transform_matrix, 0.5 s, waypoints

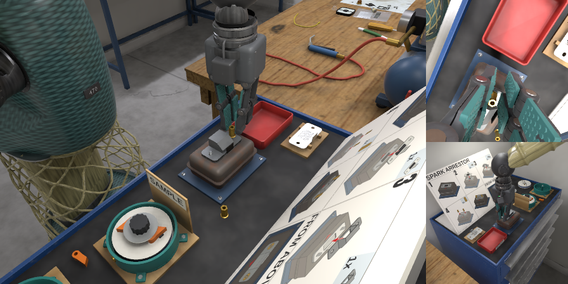R 705 -108 92, 1 1 -100, 100 -2 1, 14. Camera 894 -516 438, -38 64 -67, 88 47 -5
matrix: 0.018 1.000 0.008 0.705 1.000 -0.018 0.007 -0.108 0.007 0.008 -1.000 0.092; gripper: 0.014

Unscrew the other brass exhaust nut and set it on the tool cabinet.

matrix: 0.871 0.491 0.007 0.724 0.491 -0.871 0.001 -0.117 0.007 0.003 -1.000 0.093; gripper: 0.000
